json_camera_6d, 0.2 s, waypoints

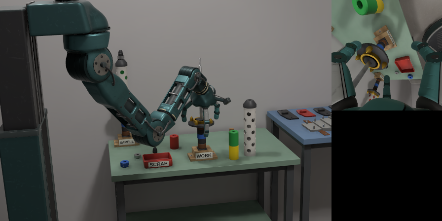R 140 47 1932, 0 83 55, -79 34 -51, 127, tips 0 -73 153, 61 35 152, -62 36 152. Base. Camera 721, -4 -96 -26
{"arm": {"position": [0.140, 0.047, 1.932], "rotation": [0.614, 0.435, -0.659, -0.789, 0.341, -0.511], "gripper": 0.127, "thumb": [0.000, -0.073, 0.153], "index": [0.061, 0.035, 0.152], "middle": [-0.062, 0.036, 0.152]}, "base": [0.000, 0.000, 0.000]}

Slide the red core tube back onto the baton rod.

{"arm": {"position": [0.111, 0.028, 1.918], "rotation": [0.575, 0.457, -0.679, -0.818, 0.341, -0.463], "gripper": 0.105, "thumb": [0.000, -0.063, 0.153], "index": [0.050, 0.029, 0.152], "middle": [-0.051, 0.030, 0.152]}, "base": [0.000, 0.000, 0.001]}
